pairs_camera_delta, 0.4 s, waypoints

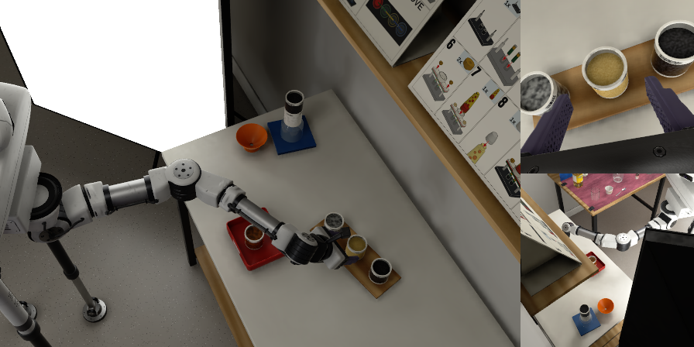R 234 204 1765, 59 8 81, 53 71 -46, 76. Base. Camera 1678, 1 -55 -83

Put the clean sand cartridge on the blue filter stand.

position x=+51 y=+5 z=+68
